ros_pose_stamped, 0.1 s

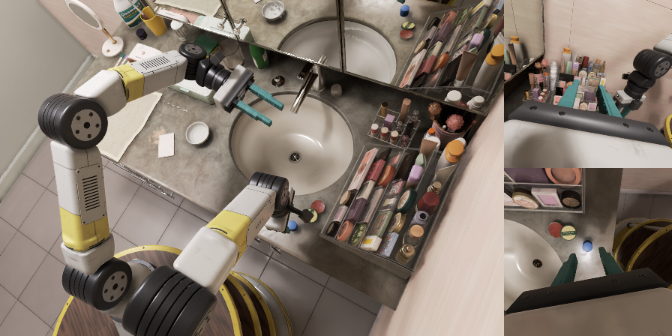R 542 44 913, 0 0 -100, -75 -66 0, 48. L 667 223 1121, 32 -92 -21, -94 -33 0, 39. Camera 531 -258 1937, 2 44 -90, 80 -54 -25
right_pose: {position: {x: 0.5417, y: 0.0443, z: 0.9126}, orientation: {x: 0.911, y: -0.412, z: 0.000, w: 0.000}}
right_gripper: {position: 0.0478}
left_pose: {position: {x: 0.6673, y: 0.2230, z: 1.1213}, orientation: {x: 0.634, y: -0.449, z: 0.514, w: 0.365}}
left_gripper: {position: 0.0392}

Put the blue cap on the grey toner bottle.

right_pose: {position: {x: 0.5427, y: 0.0443, z: 0.8917}, orientation: {x: 0.911, y: -0.412, z: 0.000, w: 0.000}}
left_pose: {position: {x: 0.6673, y: 0.2231, z: 1.1212}, orientation: {x: 0.634, y: -0.449, z: 0.513, w: 0.365}}
